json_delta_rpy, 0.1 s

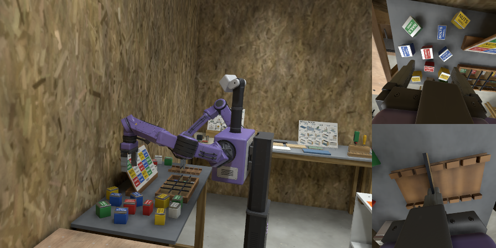R 453 -295 31, 0 0 -100, -99 -13 0, 4. L 480 412 220, 0 0 -100, 6 -100 0, 94. Base. Camera -260 1718 682, 33 -93 -16, -94 -34 5

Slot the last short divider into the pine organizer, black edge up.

{"right": {"position": {"x": -3.6, "y": 9.3, "z": 12.8}, "rotation": {"roll": 0.1, "pitch": 0.1, "yaw": 3.5}, "grip": 0.00}}
